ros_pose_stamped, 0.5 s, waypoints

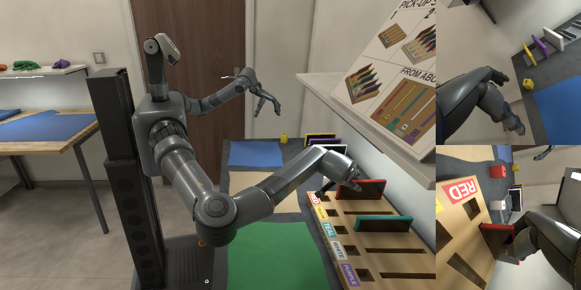R 661 -305 884, 71 -9 -70, 18 98 5, 6, tips 17 34 124, 24 56 126, 6 57 124, -14 43 56. L 549 258 952, 0 0 -100, -100 0 0, 96, tips 17 13 122, 29 -106 123, 6 -107 125, -18 -107 121. Base. Camera 140 -881 1379, 11 89 -45, 99 -15 -5
right_pose: {position: {x: 0.6609, y: -0.3046, z: 0.8837}, orientation: {x: 0.091, y: 0.917, z: -0.012, w: 0.389}}
right_gripper: {position: 0.0057}
right_thumb: {thumb_x: 0.0167, thumb_y: 0.0344, thumb_z: 0.1238}
right_index: {index_x: 0.0243, index_y: 0.0562, index_z: 0.1257}
right_middle: {middle_x: 0.0056, middle_y: 0.0568, middle_z: 0.1243}
right_ring: {ring_x: -0.0136, ring_y: 0.0428, ring_z: 0.0565}
left_pose: {position: {x: 0.5489, y: 0.2577, z: 0.9518}, orientation: {x: 0.707, y: -0.707, z: 0.000, w: 0.001}}
left_gripper: {position: 0.0960}
left_thumb: {thumb_x: 0.0169, thumb_y: 0.0126, thumb_z: 0.1220}
left_index: {index_x: 0.0291, index_y: -0.1060, index_z: 0.1235}
left_middle: {middle_x: 0.0056, middle_y: -0.1069, middle_z: 0.1246}
left_ring: {ring_x: -0.0180, ring_y: -0.1070, ring_z: 0.1210}
base: {forward: 0.0000, left: 0.0000, turn_left: 0.000}

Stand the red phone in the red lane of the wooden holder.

right_pose: {position: {x: 0.6593, y: -0.3056, z: 0.8836}, orientation: {x: 0.089, y: 0.912, z: -0.005, w: 0.400}}
right_gripper: {position: 0.0000}
right_thumb: {thumb_x: 0.0229, thumb_y: 0.0682, thumb_z: 0.1078}
right_index: {index_x: 0.0223, index_y: 0.0342, index_z: 0.1157}
right_middle: {middle_x: 0.0056, middle_y: 0.0421, middle_z: 0.1160}
right_ring: {ring_x: -0.0135, ring_y: 0.0429, ring_z: 0.0565}
left_pose: {position: {x: 0.5486, y: 0.2578, z: 0.9519}, orientation: {x: 0.707, y: -0.707, z: 0.000, w: 0.000}}
